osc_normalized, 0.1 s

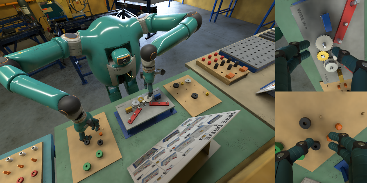R 445 -311 66, -1 0 -100, -69 72 1, 29, tips 0 -24 145, 12 22 147, -12 22 147. L 396 47 129, 0 -1 -100, 94 -35 1, 44, tips 0 31 145, 12 -30 146, -12 -30 147. Base. Camera 809 -193 650, -62 26 -74, 46 89 -7

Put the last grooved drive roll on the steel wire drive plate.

[0.000, 0.000, 0.000, 0.000, 0.000, 0.000, 0.54, 0.000, 0.000, 0.000, 0.000, 0.000, 0.000, 0.000, 0.000, 0.000, -0.013, 0.152, 0.001, 0.000, 0.001, 0.085, 0.30, 0.000, 0.000, 0.000, 0.000, 0.000, 0.000, 0.000, 0.000, 0.000, 0.000, 0.000, 0.000]
